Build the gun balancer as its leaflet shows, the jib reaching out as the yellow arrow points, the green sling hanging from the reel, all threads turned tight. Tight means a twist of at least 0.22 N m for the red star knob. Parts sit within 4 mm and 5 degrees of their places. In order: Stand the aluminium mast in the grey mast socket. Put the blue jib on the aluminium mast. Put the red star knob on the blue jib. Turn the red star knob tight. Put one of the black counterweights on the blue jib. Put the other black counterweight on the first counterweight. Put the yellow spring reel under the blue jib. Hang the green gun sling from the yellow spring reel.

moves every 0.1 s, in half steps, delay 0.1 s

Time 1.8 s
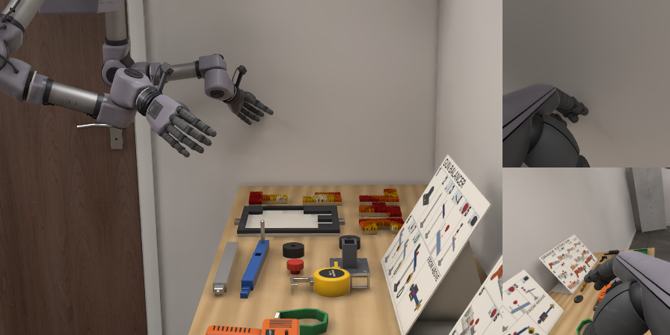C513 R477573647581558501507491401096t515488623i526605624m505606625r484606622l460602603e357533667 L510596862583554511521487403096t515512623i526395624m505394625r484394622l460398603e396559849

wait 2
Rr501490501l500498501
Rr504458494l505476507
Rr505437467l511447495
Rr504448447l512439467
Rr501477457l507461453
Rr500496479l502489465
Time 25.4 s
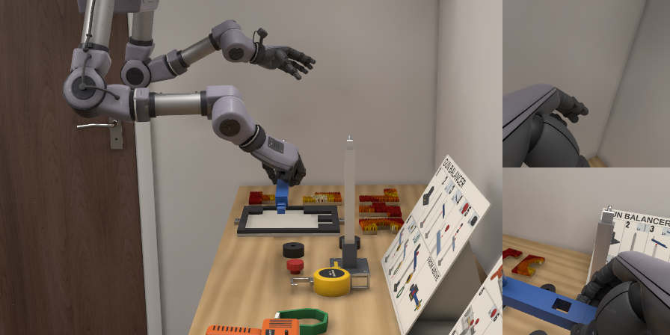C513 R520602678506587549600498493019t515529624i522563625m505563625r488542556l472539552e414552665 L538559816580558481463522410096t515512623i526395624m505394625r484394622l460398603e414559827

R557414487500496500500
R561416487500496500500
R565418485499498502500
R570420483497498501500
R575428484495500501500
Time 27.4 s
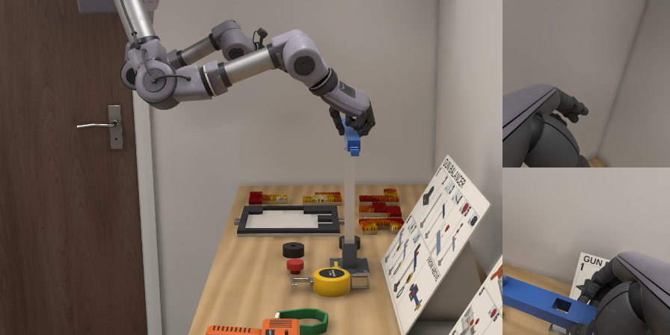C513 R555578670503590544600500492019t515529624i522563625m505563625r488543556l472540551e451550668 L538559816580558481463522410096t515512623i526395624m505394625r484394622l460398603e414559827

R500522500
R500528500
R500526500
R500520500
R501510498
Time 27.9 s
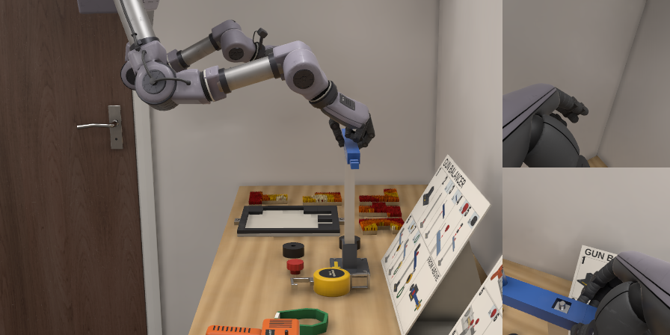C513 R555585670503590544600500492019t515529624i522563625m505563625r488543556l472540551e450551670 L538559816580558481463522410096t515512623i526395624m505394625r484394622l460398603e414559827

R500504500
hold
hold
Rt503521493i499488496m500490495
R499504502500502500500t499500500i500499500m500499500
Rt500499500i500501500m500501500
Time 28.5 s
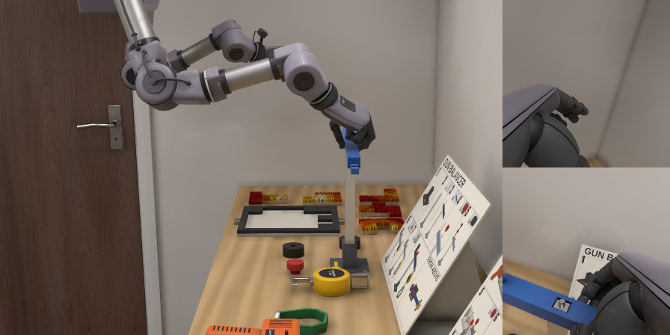C513 R555585670504590544600500492021t515528624i522563626m505564625r488543556l472540551e450551670 L538559816580558481463522410096t515512623i526395624m505394625r484394622l460398603e414558827

R499504502500500500500
Rt500501500i500501500m500501500
R498496499t500500499i500501500m500501500
R500472493t500496500i501505500m500505500
R500444488t501493500i501509500m500509500r500498504l500499504
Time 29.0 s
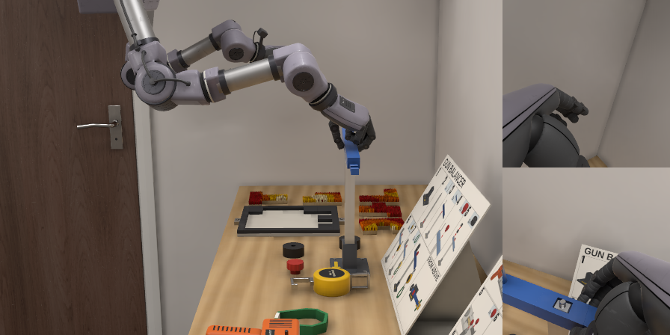C513 R555583670504590544600500492026t514525624i522566626m505567625r488543556l472540551e450550669 L538559816580558481463522410096t515512623i526395624m505394625r484394622l460398603e414559827

R501430487t501491501i501510500m500510500r500497506
R495434488t500491500i501510500m500511500r500497507l500499504
R465450496500498500500t500491500i501510500m500510500r500499506l500499504
R433468503498496499500t500491500i501509500m500509500l500499504
R414508512494490499500
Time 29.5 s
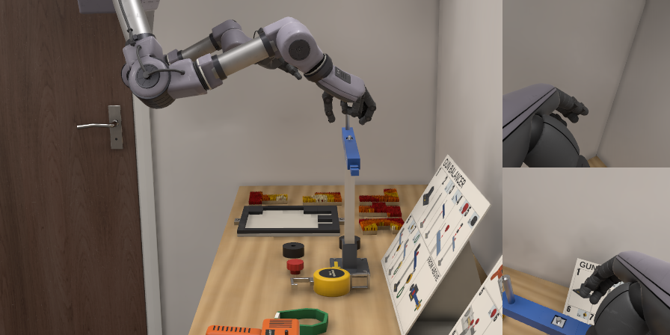C513 R548568668504590543600499493056t515512624i524582626m505583626r489540565l473538557e443548659 L538558816580558481463522410096t515512623i526395624m505394625r484394622l460398603e415558828

R414542519488484497500r500500501l500499502
R423568520483482497500
R432580518483480497500
R447588515481478496500
R455596513481478496500
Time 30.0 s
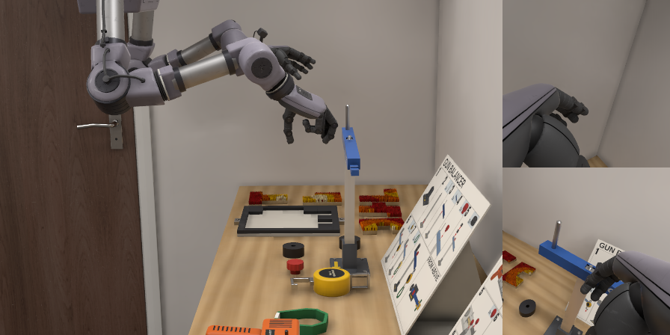C513 R528586672501596529599496511062t515508625i524585626m505585626r489540566l473537559e423551661 L538559816580558481463522410096t515512623i526395624m505394625r484394622l460398603e414559828

R468598511481478496500
R476602509480478498500
R484604507480480498500
R490606506480480498500
R495606504480478498500
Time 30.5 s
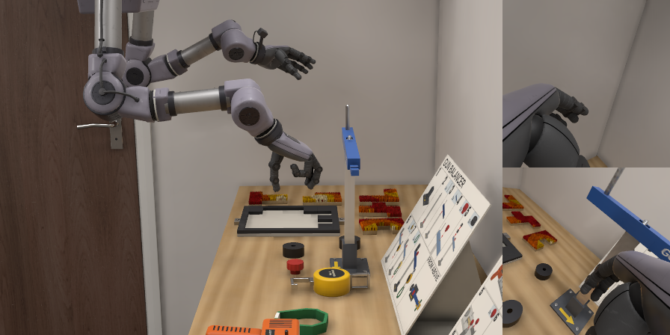C513 R522614673499599512595497531062t515508625i524585626m505585626r489540566l473537559e422557675 L538559816580558481463522410096t515512623i526395624m505394625r484394622l460398603e414559827

R502602504481480496500
R503586502485484498500
R503568502489486498500
R503536499494492499500
hold
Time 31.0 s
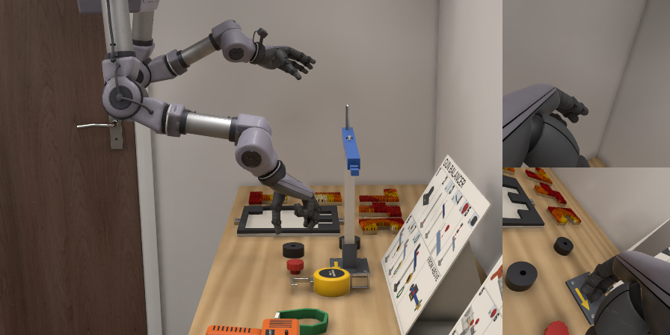C513 R523635674500600501590500544062t515508625i524585626m505585626r489540566l473537559e429559682 L538558816580557481463522410096t515512623i526395624m505394625r484394622l460398603e414559827

hold
hold
R500516500t500502500i500499500m500498500
R500534500t500501500i500501500m500499500
R503550499t500511499i500496499m500495499r500500499l500500499
R503560499498502499500t500501500i500500499m500498500r500500501l500501500
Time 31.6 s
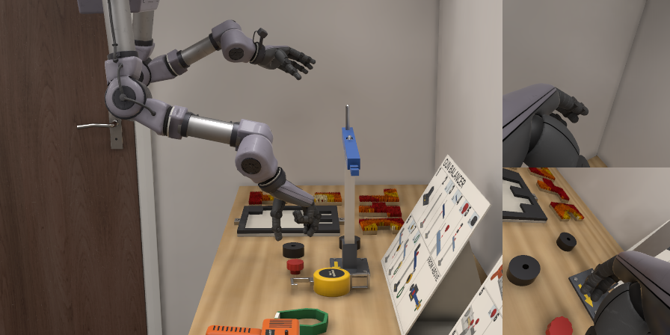C513 R523640673500600500590500544060t515509625i524585626m505584626r489540566l473537559e433559683 L538559816580558481463522410096t515512623i526395624m505394625r484394622l460398603e414559827

R502560501t500502500i500499500
R499556502t500497500i500499500r500500501l500500501
R499544497t500499500
R501530498
R500516500
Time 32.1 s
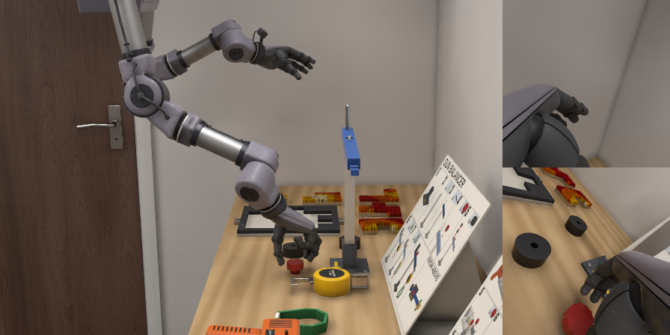C513 R523654673500600500590500543055t515512624i524582625m505582625r489540566l473538560e442558684 L538559816580558481463522410096t515512623i526395624m505394625r484394622l460398603e414559827

hold
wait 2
Rt500502500i500498500m500498500
Rt500505500i500495500m500495500
Rm500495500
Rt500505500i500495500m500495500
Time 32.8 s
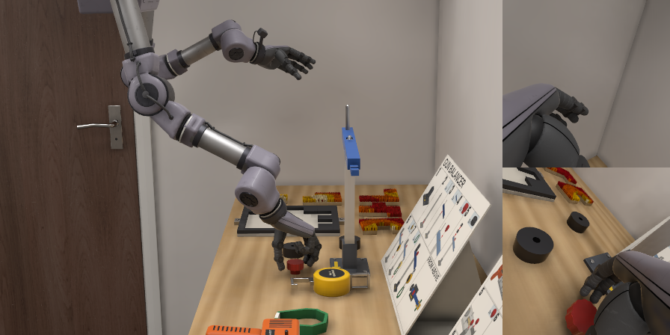C513 R523656673500600500590500543049t515514624i523579625m505579626r489540566l473538560e443557685 L538559816580558481463522410096t515512623i526395624m505394625r484394622l460398603e414559827

Rt500504500i500496500m500495500
Rt500504500i500496500m500495500
Rt500504500i500496500m500495500
Rt500504500i500496500m500495500
Rt500504500i500496500m500495500
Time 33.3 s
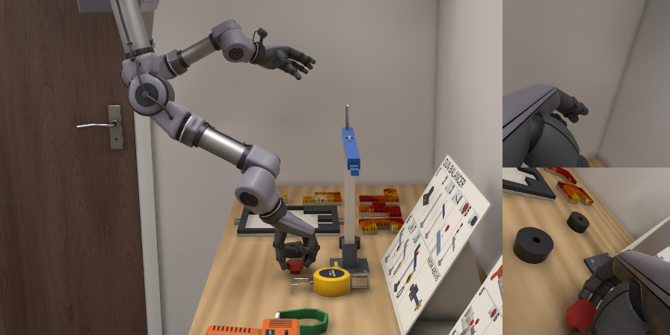C513 R523656673500600500590500543037t515520624i523572625m505572626r489540566l473538560e443557685 L538559816580558481463522410096t515512623i526395624m505394625r484394622l460398603e414559827

Rt500499500i500496500m500499500
Rt501515497i500494499m500493497r500500498l500500499
Rt503531490i499488496m500486494r500500497l500500497
R500496500t504543482i499482494m500481491r500500497
R500476500t504540483i499481494m500481492r500500497l500500497
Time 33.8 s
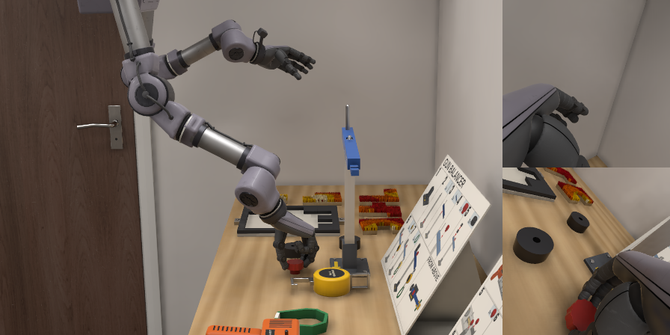C513 R523655673500600500590500543031t515523624i523570625m505569625r489540564l473538558e443557685 L538559816580558481463522410096t515512623i526395624m505394625r484394622l460398603e414559827

R500454500500498500500t504540484i498479494m500479492r500500497l500500498
R496430502500490500500m500479491r500500497l500500498
R495412504500482500500r500500497l500500498
R495404504502478501500
R499400506502476501500r500501497l500501498
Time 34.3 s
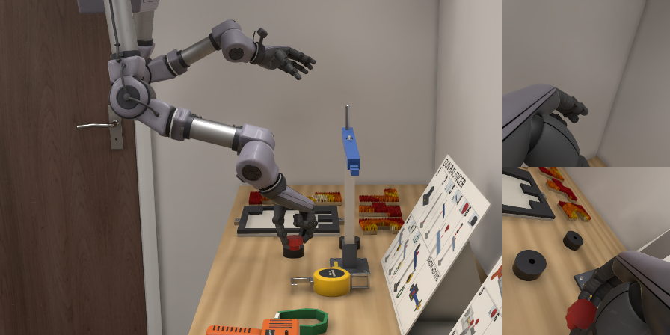C513 R522635674501600499585500553031t514524624i523570625m505569625r489540559l473538554e431559681 L538559816580558481463522410096t515512623i526395624m505394625r484394622l460398603e414558828

R502400508502474501500
R504398509502474501500
R509398508502474501500t506540483r500501499l500501498
R513400505502472501500
R520402505502470501500
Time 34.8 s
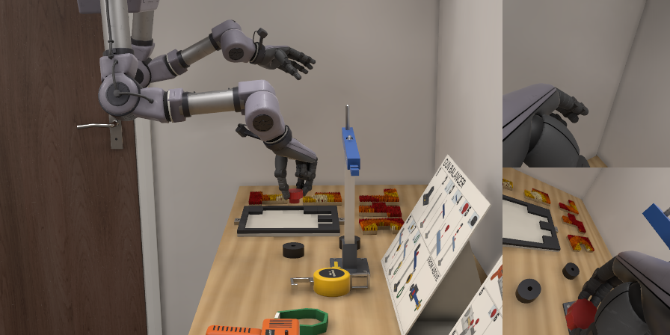C513 R524608676501600500569500572031t514524624i523570625m505569625r488541557l472539552e430556673 L538559816580558481463522410096t515512623i526395624m505394625r484394622l460398603e414558828

R527402505502468501500r500501499l500501499
R535402504502468501500
R542402504502466501500
R547410502502466501500
R555416502502466501500
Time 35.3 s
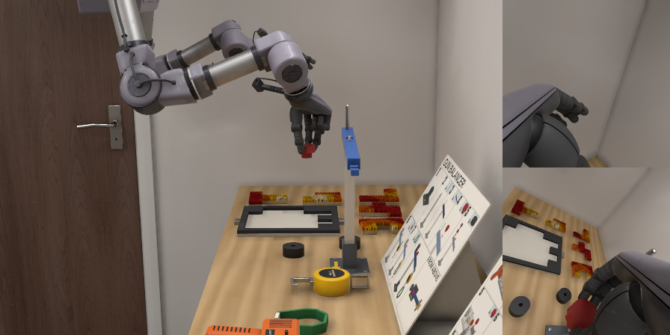C513 R533583677501600500545500589031t515524624i523570625m505569625r488542556l472540551e447551667 L538559816580557481463522410096t515512623i526395624m505394625r484394622l460398603e414559827

R562424502502464501500
R568436499500464500500
R569458497499464502500
R567478497499466502500
R549504499500472500500
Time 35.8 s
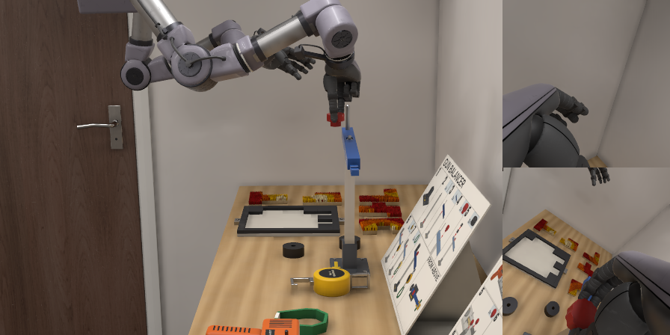C513 R550569677500600501513499599031t515524624i523570625m505569625r488542556l472540551e476538673 L538558816580557482463522410096t515512623i526395624m505394625r484394622l460398603e414559827

R531522499500478500500
R514520499500488500500
R507506500498496499500
hold
R500500500
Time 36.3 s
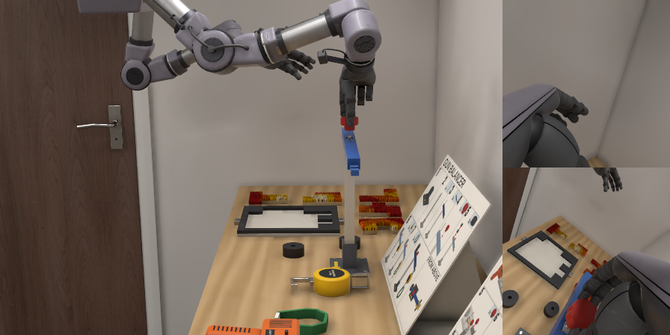C513 R555572677500600501503499600031t515524624i523570625m505569625r488542556l472540551e483533676 L538559816580558481463522410096t515512623i526395624m505394625r484394622l460398603e414559827

R500502500
R500510500
R499518502501500498500
R499516502
R500512500
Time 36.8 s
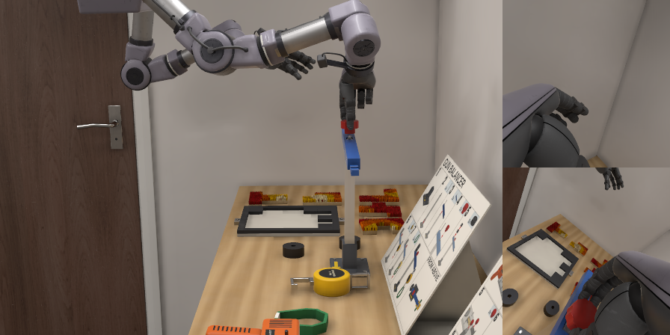C513 R555575677500600501503499600031t515524624i523570625m505569625r488542556l472540551e482534677 L538559816580558481463522410096t515512623i526395624m505394625r484394622l460398603e414559827

R501508498
R500506500
R500504500
R500504500
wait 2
R499506502500544500500
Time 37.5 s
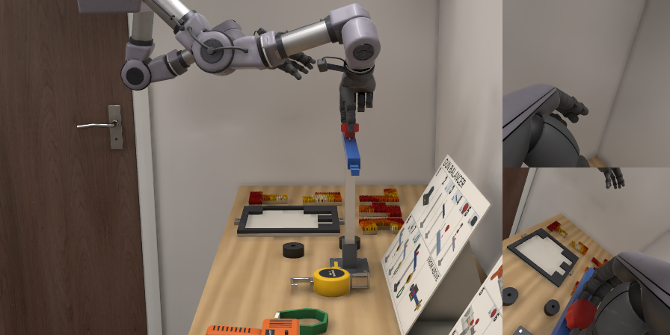C513 R555576677500600501503499600031t515524624i523570625m505569625r488542556l472540551e482534677 L538559816580558481463522410096t515512623i526395624m505394625r484394622l460398603e414558827

R499506502499590502500
R495506501499608502500
R499506502500608500500
R499506502500610500500
R499506502500610500500
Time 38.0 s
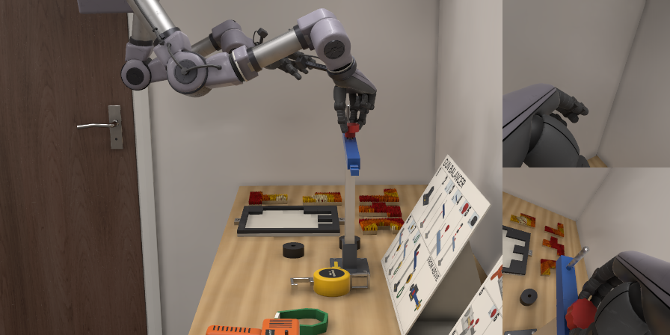C513 R555576677500600500575500567031t515524624i523570625m505569625r488542556l472540551e462549679 L538559816580558481463522410096t515512623i526395624m505394625r484394622l460398603e414558828

R499506502500610500500
R499504502500608500500
R499504502499606502500
R500506500497608501500
R500504500497608501500
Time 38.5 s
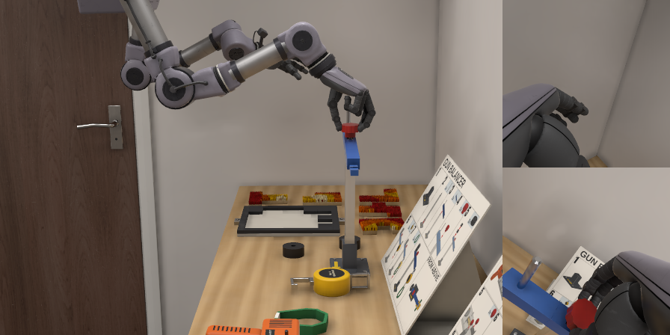C513 R555576677500600502596500472031t515524624i523570625m505569625r488542556l472540551e458554703 L538559816580558481463522410096t515512623i526395624m505394625r484394622l460398603e414559827

R499504502498608503500
R500504500498610503500
R500504500499610502500
R500504500499608502500
R500504500499608502500t507540483i498479493m500480492r500501500
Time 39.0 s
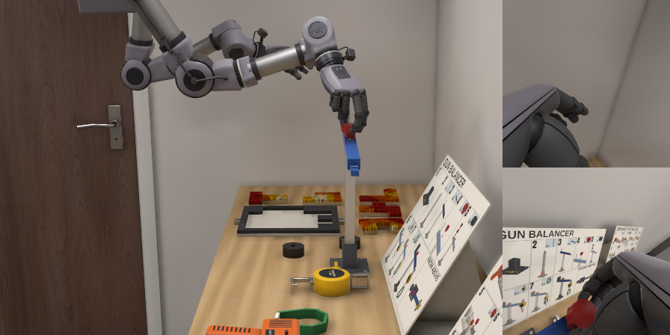C513 R556576677500600501528501404031t515524624i523570625m505569625r488542556l472540551e472546714 L538559816580557481463522410096t515512623i526395624m505394625r484394622l460398603e414559827

R500504500499608502500
R498504499500602504500
R497504498500564504500
R496502500499526502500
hold
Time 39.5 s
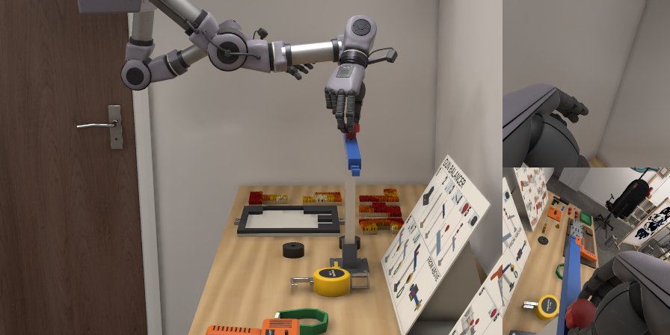C513 R556576676500600500453500412031t516523624i523570625m505569625r488543556l472540551e487533711 L539558816580557481463522410096t515512623i526395624m505394625r484394622l460398603e414559827

hold
hold
R500504500502498501500t503531489i499484495m500485494
R500504500502488501500t501511498i500494499m500495499
R500504500500452500500t500499500i500501500m500501500
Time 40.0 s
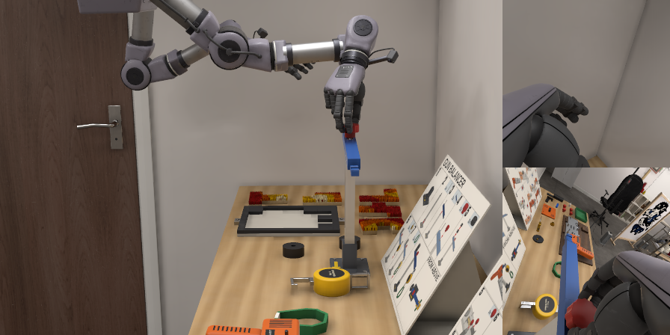C513 R556576676500600501453501411031t516523624i523570625m505569625r488543556l472540551e487534711 L538558816580557481463522410096t515512623i526395624m505394625r484394622l460398603e414559827

R499504502500414500500
R496504502500394500500i500501500m500501500
R499502502498390499500t499500500m500501500
R499500502499392497500t499498500i500503500m500503500
R498498499499390497500t499493500i501506500m500506500r500499503l500499502
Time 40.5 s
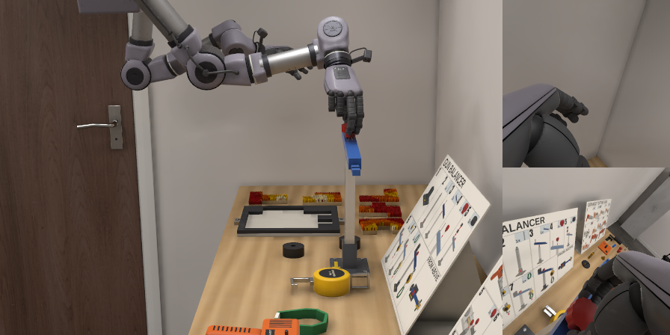C513 R556577677499600501533501406036t516521624i523572625m505572625r488543556l472540551e468549714 L538559816580558481463522410096t515512623i526395624m505394625r484394622l460398603e414559828

R498498499499388497500t499494500r500498506l501498505
R500498500499392497500t499498500i500503500m500503500r500497507l501498506
R500498500501390498500i500499500r500498506l500499505
R498498499501390498500r500499504l500500504
R498496499501390498500t500501500
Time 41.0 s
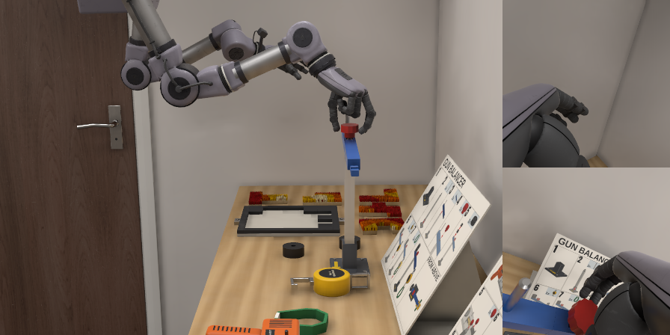C513 R555577677499600500598501479046t515516624i523577625m505577625r489540564l473538557e458554697 L538558816580558481463522410096t515512623i526395624m505394625r484394622l460398603e414558828

R497496501503390499500r500500502
R500496500503390499500r500500501
R499496497504392498500
R499498497503390499500
R499498497503392499500
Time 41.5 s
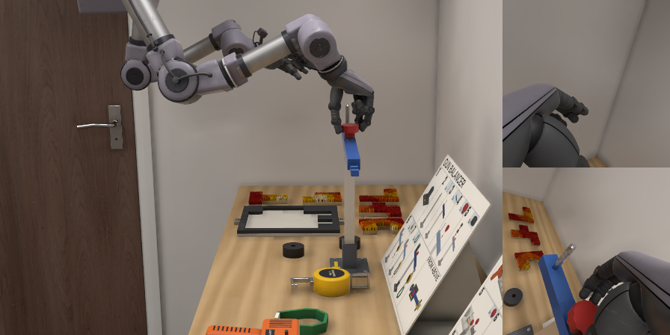C513 R555577677500600499570500571045t515517624i523576625m505577625r489540566l473538559e466546676 L538559816580558481463522410096t515512623i526395624m505394625r484394622l460398603e414558828

R501496498503390499500
R501496498503396499500
R500496500503434499500
R499496502
R497500501499496502500
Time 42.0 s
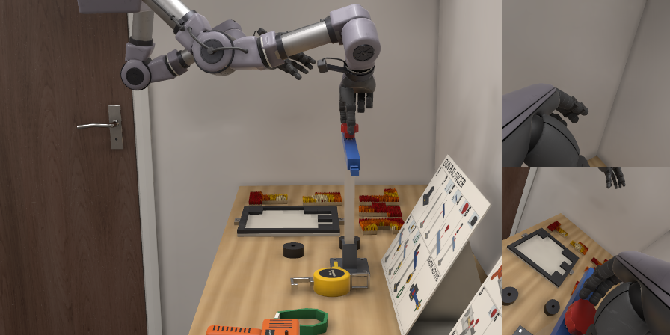C513 R555576677501600501498499600045t515517624i523576625m505577625r489540566l473538559e483533677 L539558816580557481463522410096t515512623i526395624m505394625r484394622l460398603e414559827

hold
hold
R500500500500502500500t500502500i500499500m500498500
R500500500500504500500t500505500i500495500m500495500
R500500500500504500500m500495500
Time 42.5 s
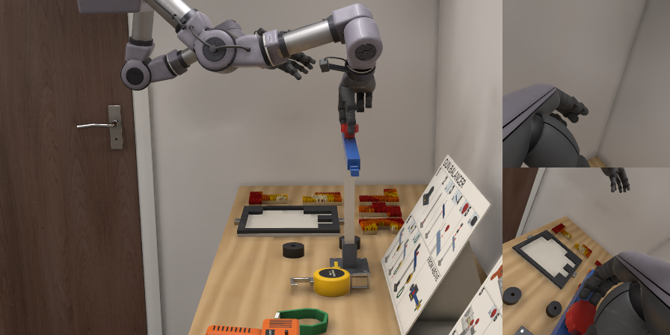C513 R555576677500600501499499600043t515518624i523576625m505576625r489540566l473538559e483533677 L538559816580558481463522410096t515512623i526395624m505394625r484394622l460398603e414559827

R500500500500512500500t500505500i500495500m500495500
R500500500500548500500t500504500i500496500m500496500
R500502500500586500500t501507499m500497499
R500502500500604500500t502523494i499490498m500490497r500500498l500500498
R501502503500608500500t504536486i499484495m500484493r500500497
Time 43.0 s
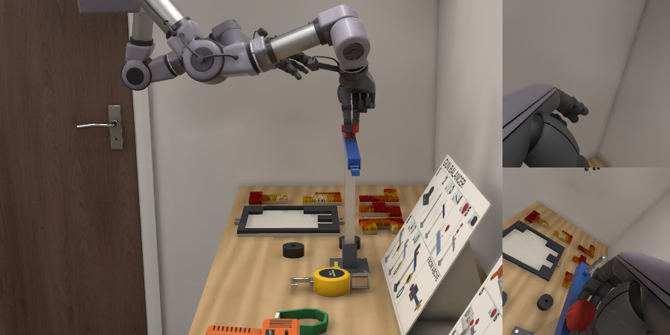C513 R555576677500600500541500591034t515522625i523570625m505571625r489540566l473538559e470543675 L538559816580558481463522410096t515512623i526395624m505394625r484394622l460398603e414558828

R501502503500610500500t504534487l500500497
R501500503500608500500t504532489i499483495m500482494r500500497
R502500501500610500500t504529490m500483494r500500497l500500498
R502500501500608500500t504527492i499485496m500485495l500500498
R501500498498608499500t504523493i499488497m500488496r500500497l500500498
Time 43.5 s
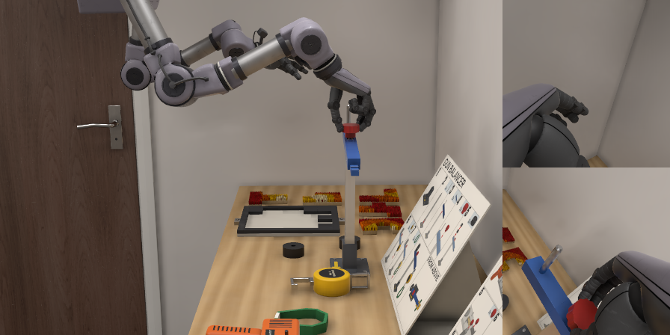C513 R555576677499600501599500513031t514524624i523570625m505571625r489540561l473538555e457554692 L538559816580558481463522410096t515512623i526395624m505394625r484394622l460398603e414559827

R501502498497610501500t504519495i499490498m500489497l500501498
R502502501497608501500t503517496i499491498m500491497r500501497l500501498
R502500501497608501500t502516496l500501498
R502500501498608503500t502515496i499491498r500501498l500501498
R503502499498610503500t502517496i499490498r500501499
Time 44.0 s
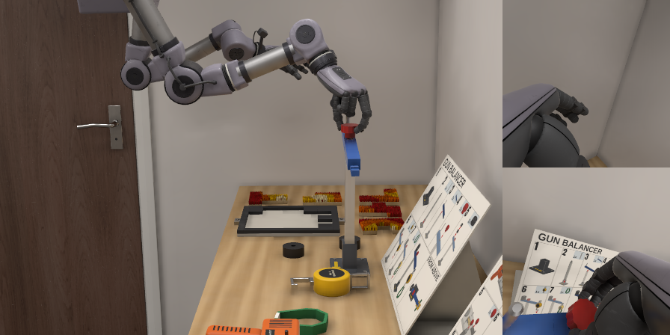C513 R555576677500600502564501423032t515523624i523570625m505571625r488541557l472539552e465550712 L538559816580558482463522410096t515512623i526395624m505394625r484394622l460398603e414559827

R501502498497608501500t503521495i499489498m500489497r500501499l500501499
R500500500499608502500t503524493i499488497m500488496r500501499
R500500500498608503500r500501499
R498500499498600503500t503523494
R497500498499564502500m500489497
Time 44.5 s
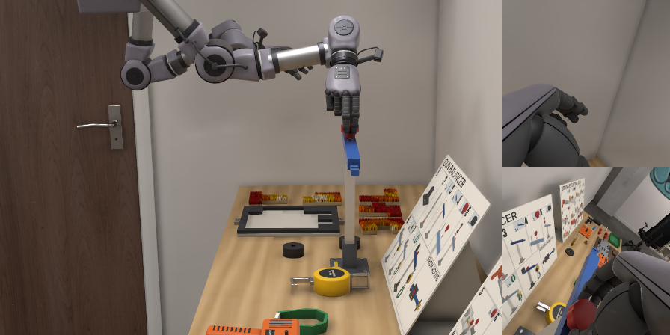C513 R556576677500600501470501405032t515523624i523570625m505570625r488543556l472540551e485536712 L538558816580557481463522410096t515512623i526395624m505394625r484394622l460398603e414559827

hold
Rt503522495i499489498
R500500500t503521495i499490498m500490497
Rt502515496i499492498m500492497
Rt501505499i500497499m500497499
R500500500500490500500t500499500i500500499m500500499
